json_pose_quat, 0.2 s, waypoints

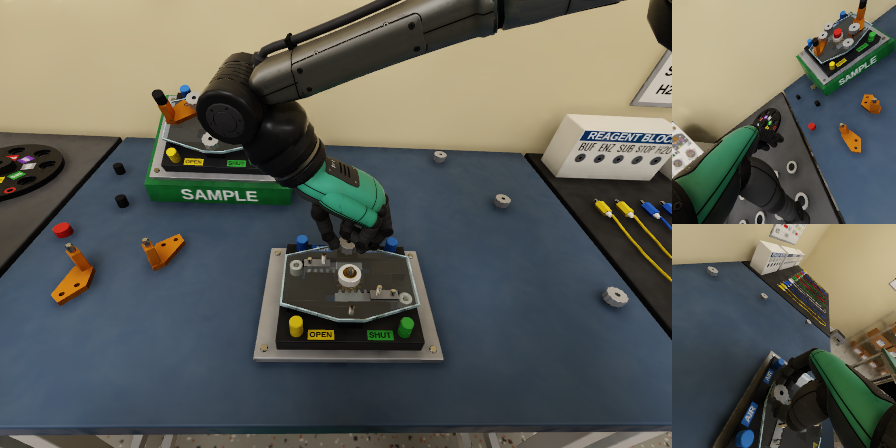R 455 -134 70, 0 -3 -100, -22 -98 3, 20, tips 14 29 124, 24 64 125, 6 64 125, -10 43 56, -22 42 51. L 496 347 154, 0 0 -100, -99 17 0, 96, tips 15 12 123, 21 -106 124, 4 -106 125, -13 -107 122, -28 -104 102. Base. Head -16 32. Camera 175 -23 380, 69 -23 -68, -26 -96 6
{"right": {"position": [0.455, -0.134, 0.070], "rotation": [0.016, 0.994, -0.109, 0.003], "gripper": 0.020, "thumb": [0.014, 0.029, 0.124], "index": [0.024, 0.064, 0.125], "middle": [0.006, 0.064, 0.125], "ring": [-0.010, 0.043, 0.056], "little": [-0.022, 0.042, 0.051]}, "left": {"position": [0.496, 0.347, 0.154], "rotation": [0.000, -0.645, 0.764, 0.001], "gripper": 0.096, "thumb": [0.015, 0.012, 0.123], "index": [0.021, -0.106, 0.124], "middle": [0.004, -0.106, 0.125], "ring": [-0.013, -0.107, 0.122], "little": [-0.028, -0.104, 0.102]}, "base": [0.000, 0.000, 0.000], "head": [-0.273, 0.557]}

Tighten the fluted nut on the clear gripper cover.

{"right": {"position": [0.455, -0.135, 0.071], "rotation": [0.015, 0.986, -0.164, 0.001], "gripper": 0.004, "thumb": [0.017, 0.044, 0.119], "index": [0.023, 0.056, 0.123], "middle": [0.005, 0.056, 0.122], "ring": [-0.011, 0.042, 0.056], "little": [-0.021, 0.041, 0.052]}, "left": {"position": [0.497, 0.346, 0.154]}, "head": [-0.275, 0.556]}
